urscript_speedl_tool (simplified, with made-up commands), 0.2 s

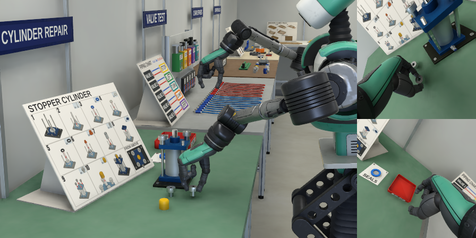R 113 294 1867, 0 100 0, -98 0 21, 23, tips 15 20 124, 15 73 125, 6 44 75, -10 40 66, -22 39 60. L 40 492 1355, -1 100 0, 98 0 -21, 9, tips 16 -30 125, 15 -63 125, 7 -45 62, -10 -43 56, -22 -41 51. Base. Camera 525, 0 22 98, 100 0 0

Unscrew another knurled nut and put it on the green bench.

right: speedl(in_tool([0.000, 0.000, 0.000, 0.00, 0.00, 0.00]), a=5)
right: rq_move(195)
right: set_thumb([0.000, 0.000, 0.000])
right: set_index([0.000, 0.000, 0.000])
right: set_middle([0.000, 0.000, 0.000])
right: set_ring([0.000, 0.000, 0.000])
right: set_little([0.000, 0.000, 0.000])
left: speedl(in_tool([-0.004, 0.001, 0.013, 0.00, 0.00, 0.00]), a=5)
left: rq_move(255)
left: set_thumb([-0.008, 0.006, 0.001])
left: set_index([0.000, 0.000, 0.000])
left: set_middle([0.000, 0.000, 0.000])
left: set_ring([0.000, 0.000, 0.000])
left: set_little([0.000, 0.000, 0.000])
set_base([0.000, 0.000, 0.00])
